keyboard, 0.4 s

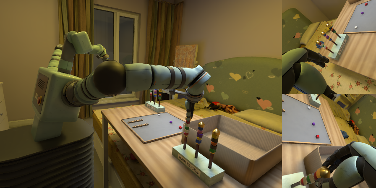R 215 235 599, 0 100 0, 39 0 92, 21, tips 12 22 105, 18 56 106, 4 54 105. L -239 131 1264, 0 100 0, -100 0 -4, 81, tips 13 10 103, 18 -89 104, 3 -90 105. Base. Camera 1209, 1 23 97, 100 -5 0

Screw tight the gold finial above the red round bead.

R> f1 e5 x16 thumb 1 8 -3 index 0 -4 -2 middle 0 0 -1
